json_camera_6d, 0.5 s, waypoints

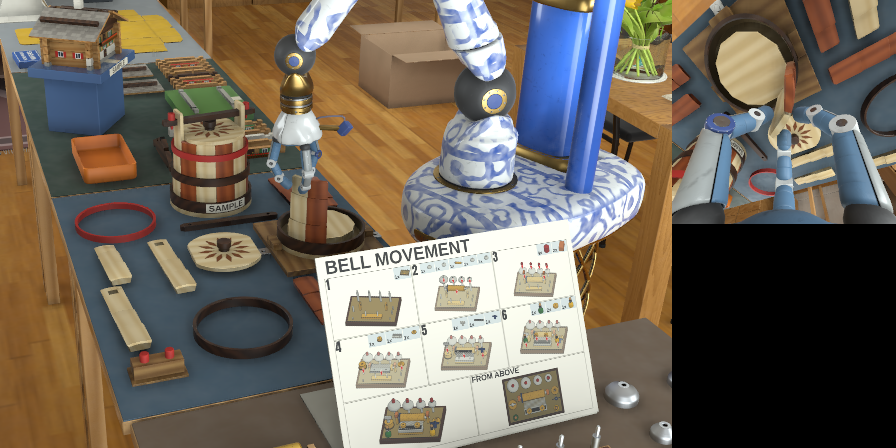R -71 -79 1812, 1 88 47, -61 38 -70, 26, tips 0 -22 146, 17 10 146, -17 10 146. Base. Camera 899, 4 -90 -44
{"arm": {"position": [-0.071, -0.079, 1.812], "rotation": [0.795, 0.280, -0.538, -0.606, 0.378, -0.700], "gripper": 0.026, "thumb": [0.000, -0.022, 0.146], "index": [0.017, 0.010, 0.146], "middle": [-0.017, 0.010, 0.146]}, "base": [0.000, 0.000, 0.000]}

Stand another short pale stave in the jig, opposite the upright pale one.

{"arm": {"position": [-0.068, -0.115, 1.794], "rotation": [0.795, 0.280, -0.538, -0.606, 0.378, -0.700], "gripper": 0.028, "thumb": [0.000, -0.022, 0.146], "index": [0.019, 0.011, 0.146], "middle": [-0.018, 0.010, 0.147]}, "base": [0.000, 0.000, 0.000]}
